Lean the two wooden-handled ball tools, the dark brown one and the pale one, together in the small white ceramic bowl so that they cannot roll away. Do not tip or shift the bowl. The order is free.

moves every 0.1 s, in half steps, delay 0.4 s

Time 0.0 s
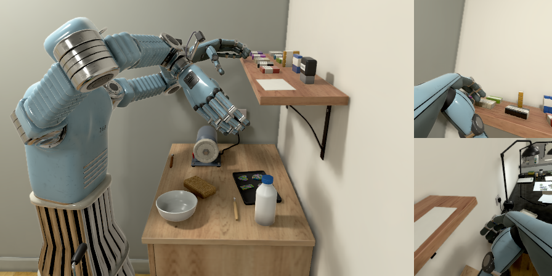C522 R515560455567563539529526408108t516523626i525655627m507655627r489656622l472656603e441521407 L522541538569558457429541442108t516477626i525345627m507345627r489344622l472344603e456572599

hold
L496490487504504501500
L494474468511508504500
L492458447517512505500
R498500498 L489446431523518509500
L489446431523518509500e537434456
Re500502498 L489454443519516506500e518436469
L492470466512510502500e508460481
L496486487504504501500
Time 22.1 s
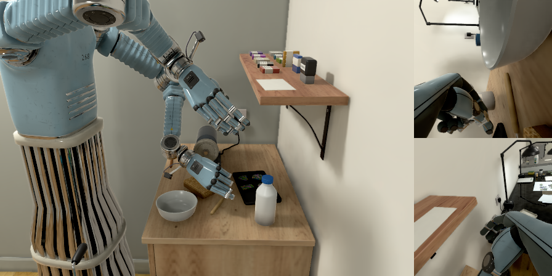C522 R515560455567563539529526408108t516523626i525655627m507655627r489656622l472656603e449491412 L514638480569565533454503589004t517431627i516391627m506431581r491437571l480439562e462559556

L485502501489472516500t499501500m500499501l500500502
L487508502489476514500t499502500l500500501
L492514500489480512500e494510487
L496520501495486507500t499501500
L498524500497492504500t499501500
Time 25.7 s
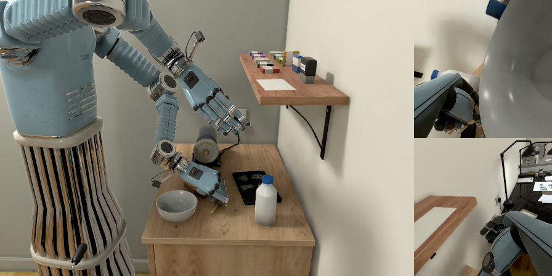C522 R515560455567563539529526408108t516523626i525655627m507655627r489656622l472656603e449491412 L507647480534585541421502561000t518424627i517398628m506431581r491438566l479439557e457567549

L512502482500526500500t497500499m500499500
L515502476500532500500
L517500475500536500500
L517500475500536498500t497501500e518478500
L517500475501534494500e513484494
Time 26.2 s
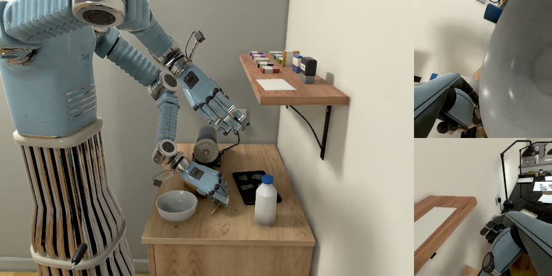C522 R515560455567563539529526408108t516523626i525655627m507655627r489656622l472656603e450491412 L508647479536585539426502567000t518426627i516396628m507432582r491438571l480440562e458566550

L517500477502532490500t498500500l501500500e505494493
L516502479505530485500t499500500i500501500
L516502481508528479500t500499500
L513504484509524475500
L516504491508518471500
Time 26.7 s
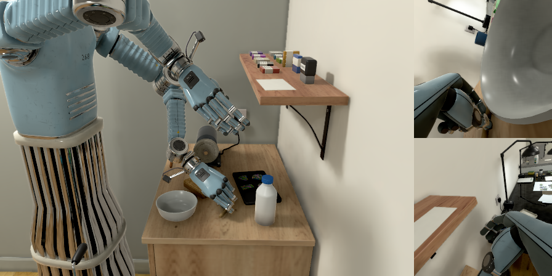C522 R515560455567563539529526408108t516523626i525655627m507655627r489656622l472656603e449491412 L513647471549583526451502587000t516426626i516396627m507432581r491437572l479440563e462561550

L519506496508512469500
L520506502510506471500
L519504506507500477500t498499500
L517502509503496484500
L507500505502496492500
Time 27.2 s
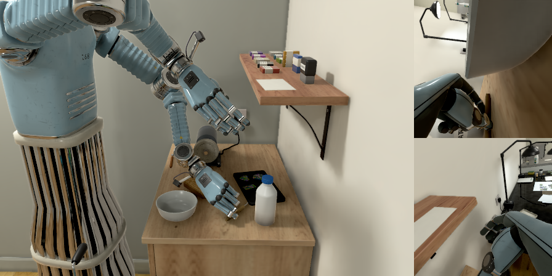C522 R515560455567563539529526408108t516523626i525655627m507655627r489656622l472656603e450491412 L519648466570569517474502596000t517426626i517396628m507431581r491437572l480440563e460564547

hold
hold
L500502500t499495500i501505500
L500506500t499494500
Lt499500500i500501500
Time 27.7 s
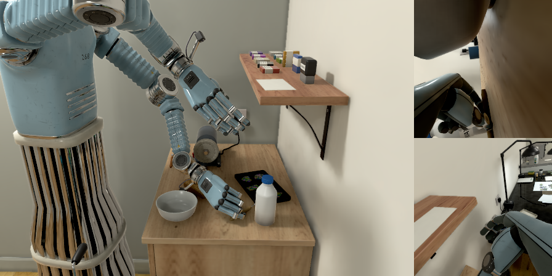C522 R515560455567563539529526408108t516523626i525655627m507655627r489656622l472656603e450491412 L524648468581555520475501597000t517426627i517396628m507431581r491437572l480440563e456568543

Lt500501499i500502499m500502499r500500499l500500499
Lt500499499i500505498m501502496r500501496l501500497
Lt500498499i500506498l501500496
Lm501501496r499500496
Lt500494497i501507499m500501496r499500496l501500496
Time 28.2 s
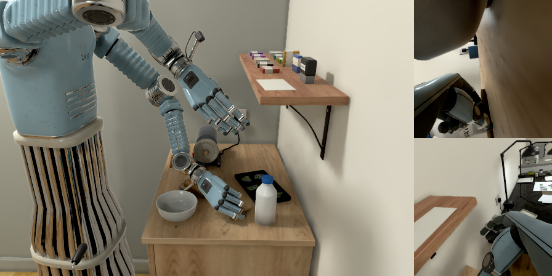C522 R515560455567563539529526408108t516523626i525655627m507655627r489656622l472656603e450491412 L524648468582554521474501597000t517426628i517397628m507429582r491437572l480440563e456569543

Lr500500496
L498502500m500501496r500500496l501500497
L496496499m500501496r500500496l500500497
L494480501m500501496r499500496l500500497e513484515
L496464501t500496499i501505500m500501496r499500496l500500497e522474525
